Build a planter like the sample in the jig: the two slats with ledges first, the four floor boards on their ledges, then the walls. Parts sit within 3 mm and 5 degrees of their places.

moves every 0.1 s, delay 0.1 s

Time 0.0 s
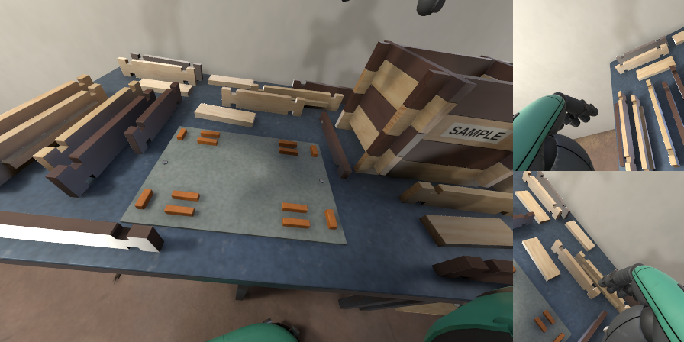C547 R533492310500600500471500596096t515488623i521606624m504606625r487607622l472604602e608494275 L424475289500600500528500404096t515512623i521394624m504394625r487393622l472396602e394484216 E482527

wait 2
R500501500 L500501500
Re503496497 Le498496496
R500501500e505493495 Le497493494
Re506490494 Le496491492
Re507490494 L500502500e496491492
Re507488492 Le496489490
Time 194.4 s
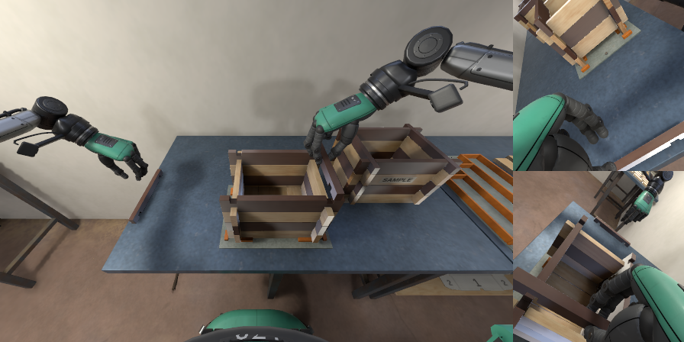C545 R541558325500600501400500504009t515534624i524557625m506558625r490540562l480538555e621517265 L408592340499600500400499500028t515475624i523432625m506431625r490460566l479461560e384533261 E500541

hold
hold
hold
R497511499499500502500 L499516501
R496520498498500503500 L498530502
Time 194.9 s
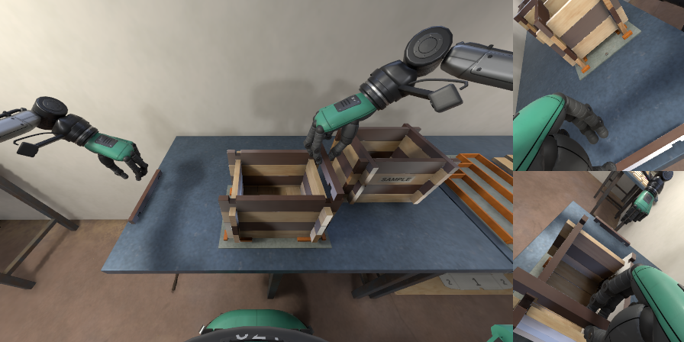C545 R541558325500600501400500504009t515534624i524557625m506558625r490540562l480538555e621517265 L407592340499600500400499500028t515475624i523432625m506431625r490460566l479461560e383533261 E500541

R497516498 L498537503499500500500
L499534503
L499522501
hold
hold
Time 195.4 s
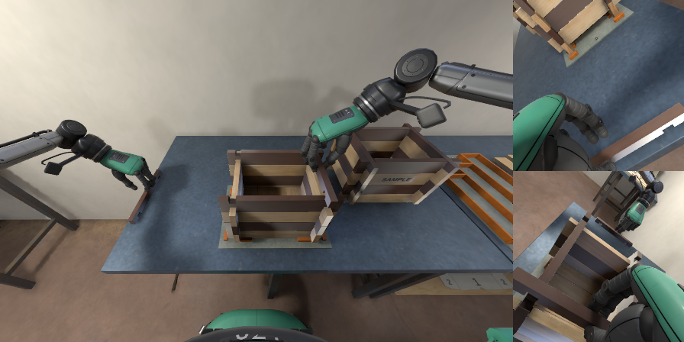C545 R539564324497600499400497504009t515534624i524557625m506558625r490540562l480538555e621519265 L407608341500600499400500499028t515475624i523432625m506431625r490460566l479461560e386539265 E500541

hold
R504500500500500501500 L502508501501500500500t500497500i501502500m500502500
R507501501501500501500 L504517501t500495500i501504500m500504500
R506502501 L504518501501501500500t500495500i500504500m500504500
R503504500 L501512500t499495500i500505500m500504500
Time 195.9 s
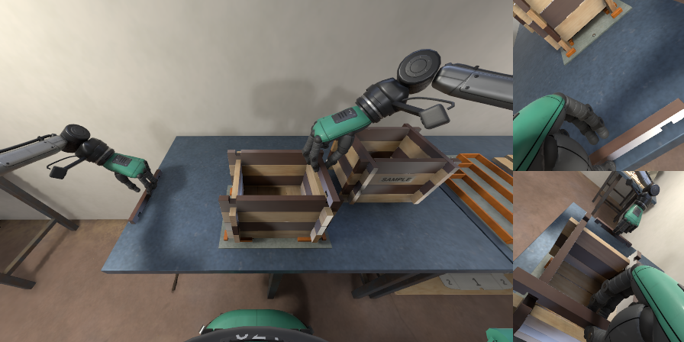C545 R541564324496600500400496504009t515534624i524557625m506558625r490540562l480538555e622520264 L407612341500600500400500499024t516473624i524434625m506433625r490460566l479461560e387540265 E500541

R501508499 L500506500t499496500i500505500m500504500
R500511499 L500504499t500496500i500505500m500504500
R500511499 Lt500496500i500505500m500504500
R500510500 Lt500498500i500502500m500504500
R500509500 Lt500501500i499500500m500504501
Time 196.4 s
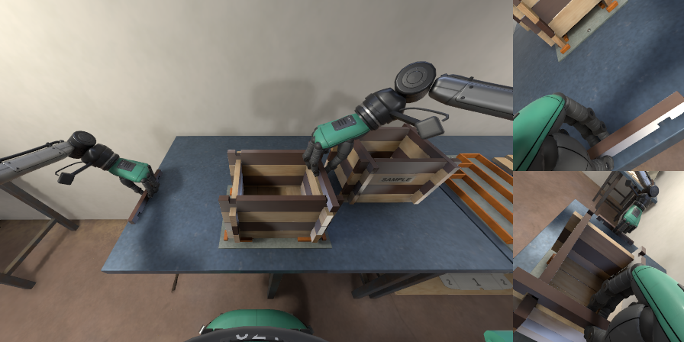C545 R542569324496600500400496504009t515534624i524557625m506558625r490540562l480538555e622522264 L408616341500600501400500500012t515467625i524441626m506440625r490460566l479461560e387542266 E500541

R500508500 Lt501493498i499503499m500501499
Lt502484495i499508497m500504497r500500498l500500498
Lt503476491i498511496m499508495r500500497l501500497
Lt502477491i498512495m499510495
R500501500 Lr500500497l501499497
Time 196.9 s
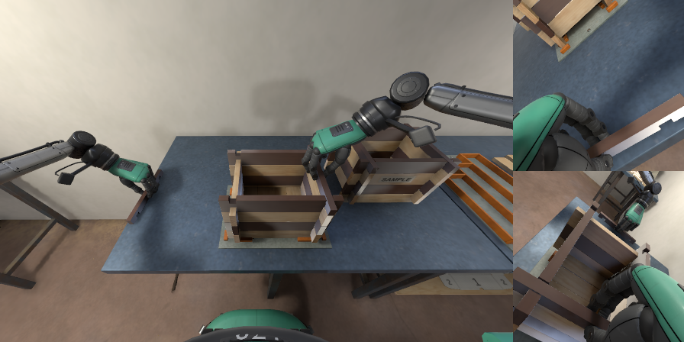C545 R542572324496600500400496504009t515534624i524557625m506558625r490540562l480538555e622522264 L408616341500600501400500500009t515465624i524442625m506440625r490460564l479461558e387542266 E500541

Lt503479492l501501497
hold
hold
hold
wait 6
R500500500t501510497i499494498m500495498l499500500 L500493500
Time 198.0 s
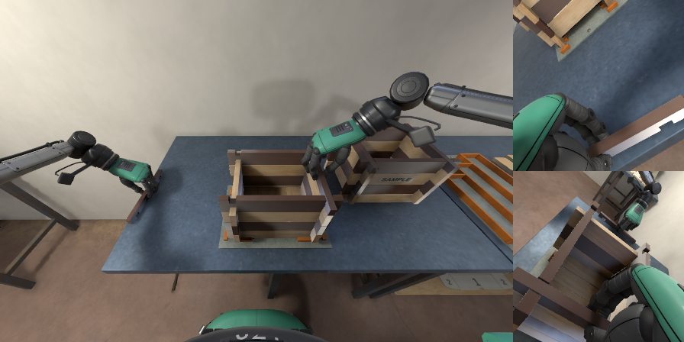C545 R542572324496600500400496504009t515534624i524557625m506558625r490540562l480538555e622522264 L408616341500600501400500500009t514465624i524442625m506441625r490460561l480462554e387542266 E500541

Rt500499500i500499500m500499500l500500499 L501484500
Ri500501500m500501500l501500500 L507473499e494487494
Rt500499500i500502500m500502500l501500500 L517465497500499499500e492484491
R501499500t500499500i500503500m500503500 L533460494
R501497500t500498500i500503500m500503500 L546459490500499500500
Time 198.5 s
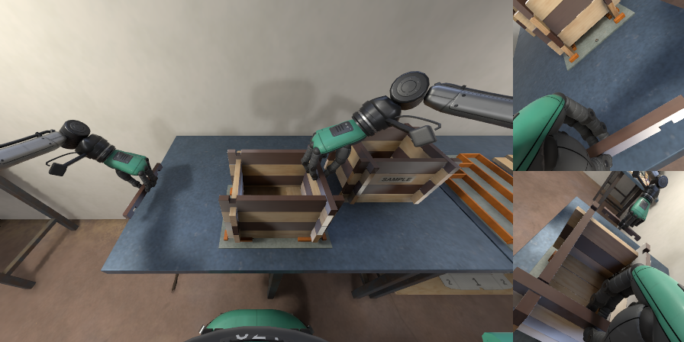C545 R542572324496600500400496504013t515532624i524559626m506559625r490540562l480538554e622522264 L411605341500600501400500500009t514465624i524442625m506441625r490460561l480462554e385537263 E500541

R500492500t500493500i500509500m500507500r500500502l500500501 L556459488500499500500
R500486499t500494500l500500502e500493499 L561459487499498499500
R500478500t500496500m500505500r500500502l500501504e500491499 L563460487e501492502
R501474501r500500502e500491500 L564460487500499499500e504489509
R505484501r500500502 L564462487500499499500e507489514
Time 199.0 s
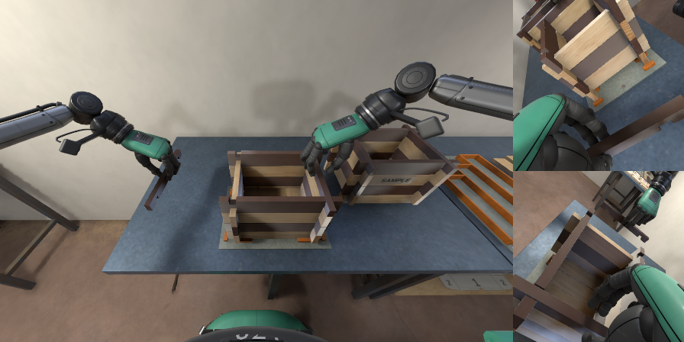C545 R542566325496600500400496504027t515525624i524568626m506567625r490540564l479538557e622521264 L440584335500600501400500497009t514465624i524442625m506441625r490460561l480462554e383532261 E500541

R512492502i499500499l500500501 L563459488500498499500
R523498504l500500501 L563465487499498499500
R533499506501500499500i499500500 L562473487
R537499507501500498500 L558485488500499499500e519490524
R536499506501500498500 L551494489500498499500e517491520
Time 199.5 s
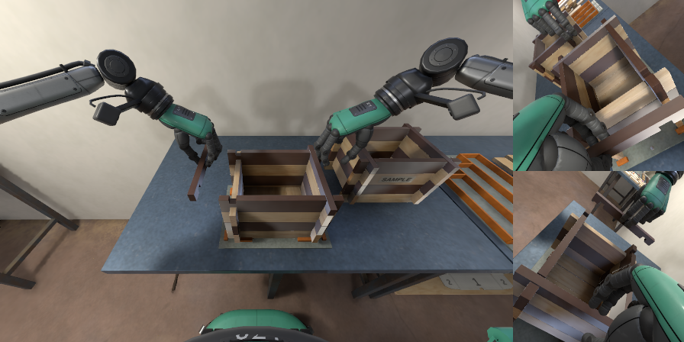C545 R551561326497600501400497504028t515525624i524568625m506568625r490540566l479539559e624520260 L474565328500600500400500495009t514465624i524442625m506441625r490460561l480462554e390526271 E500541

R526499505 L535501492
R516499503 L521504495
R507499501500500499500 L508504498
hold
L499500500500500499500
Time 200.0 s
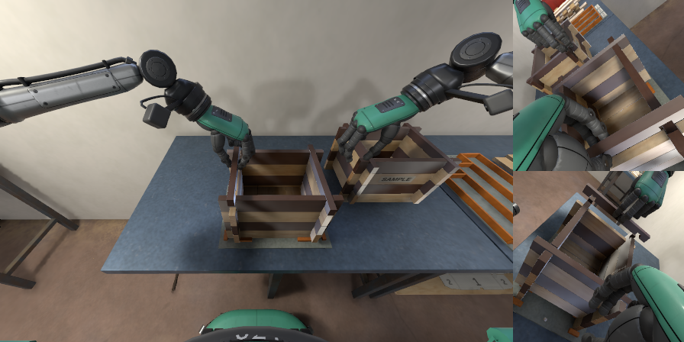C545 R563561328498600502400498504028t515525624i523568625m506568625r490540566l479539559e626521256 L491565324501600500400501493009t514465624i524442625m506441625r490460561l480462554e396523279 E500541

hold
L500500500
L499502499500500498500
L499505498500500497500
L499509498
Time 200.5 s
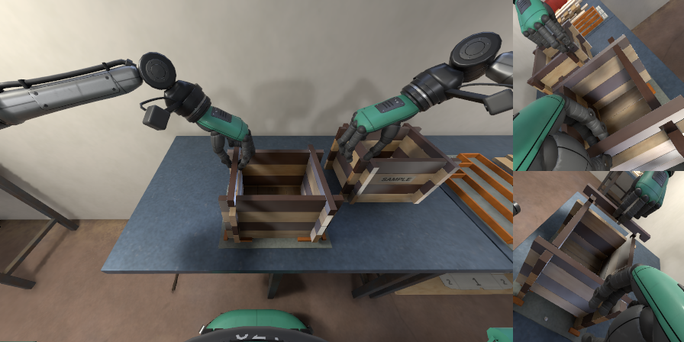C545 R563561328499600502400499504028t515525624i523568625m506568625r490540566l479539559e626521256 L491565324502600500400502493009t514465624i524442625m506441625r490460561l480462554e396524278 E500541

L499512500
L500512500
L500510500
L500508500
L500507500
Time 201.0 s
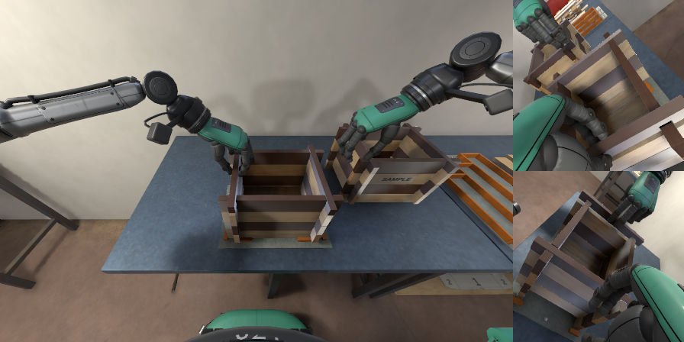C545 R563561328499600502400499504028t515525624i523568625m506568625r490540566l479539559e626521257 L491571324504600500400504493009t514465624i524442625m506441625r490460561l480462554e395527278 E500541

L500505499
hold
hold
R500484501 L500499500t502484495i498509497m500507497l500501500
R500467501 Lt501494498i499503499m500503499l500501500
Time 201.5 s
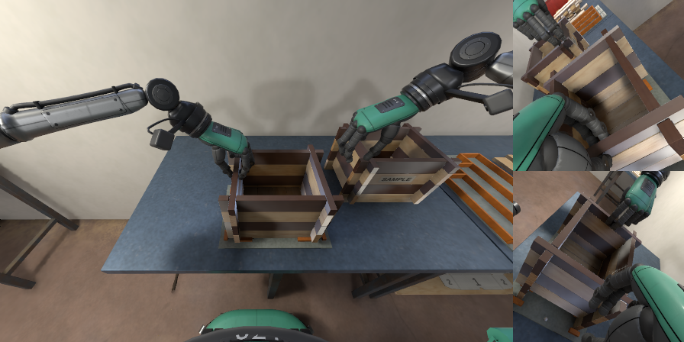C545 R563561328499600502400499504028t515525624i523568625m506568625r490540566l479539559e626521257 L491573324504600500400504493009t514465624i524442625m506441625r490460561l480462554e395528278 E500541

R500459501e496486504 L500499500t500501500i500499500m500499500l500499500
R500461500 Lt500501500i500499500m500499500l500499500
R499461500 L500499500t500501500i500498500m500498500
R500464500 L500498500t500502500i500498500m500498500
R500477500 L500492500t500506500i500494500m500494500r500500501l501500501
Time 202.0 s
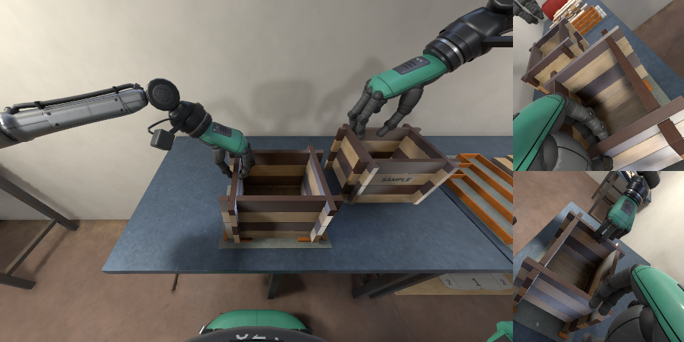C545 R563540329499600502400499504028t515525624i523568625m506568625r490540566l479539559e623515260 L491573324504600500400504493013t514468624i524440625m506438625r490460561l479462554e395528278 E500541

R500492500 L500485500t501511500i500489500m500489500r500500502l500500503
R500499500 L500478500t501513500i500486500m500487500
L499474499r500500502l500500503e501488500
L493477500r500500502l500499503
L485484500r500500502l501500501
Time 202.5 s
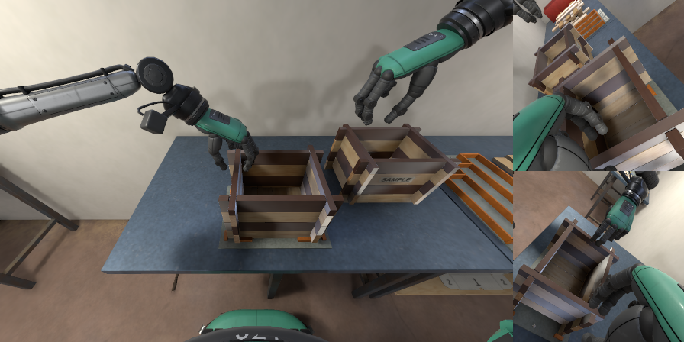C545 R563536329499600502400499504028t515525624i523568625m506568625r490540566l479539559e623514260 L490564324504600501400504494040t515480624i524426625m506425625r490460563l479462557e395524278 E500541

L471488500500500501500t500501500r500500502l500499501
L458488500500501502500
L448488500500500502500
L443489499499500502500
L445488499499500502500e484499474
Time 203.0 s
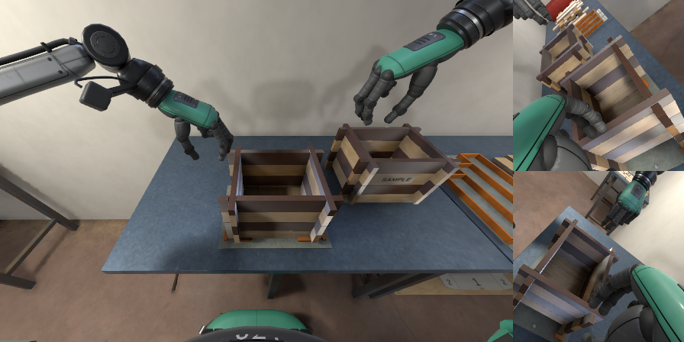C545 R563536329499600502400499504028t515525624i523568625m506568625r490540566l479539559e623514260 L473557324502600501400502494044t515482624i524424625m506424625r490460566l478461559e388524268 E500541

L452488500500500502500e488496478
L466488500500500502500
L479489500
L491493500
hold
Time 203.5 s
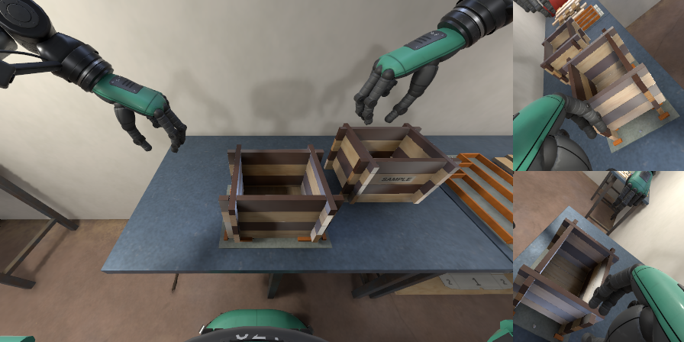C545 R563535328499600502400499504028t515525624i523568625m506568625r490540566l479539559e623514260 L451550323500600501400500494044t515482624i524424625m506424625r490460566l478461559e382523258 E500541

L500500500
hold
hold
hold
hold
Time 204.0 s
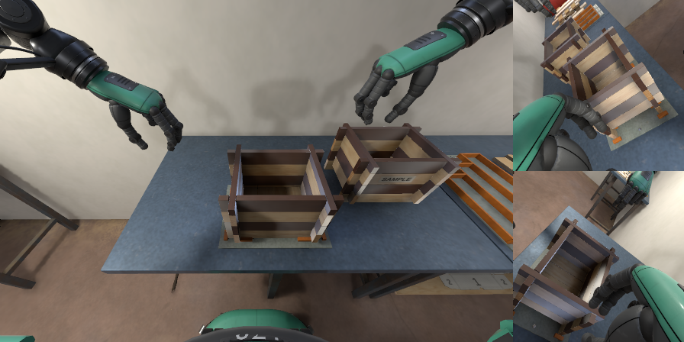C545 R563536328499600502400499504028t515525624i523568625m506568625r490540566l479539559e623514260 L450550323500600500400500494044t515482624i524424625m506424625r490460566l478461559e382523258 E500541

hold
hold
hold
hold
hold
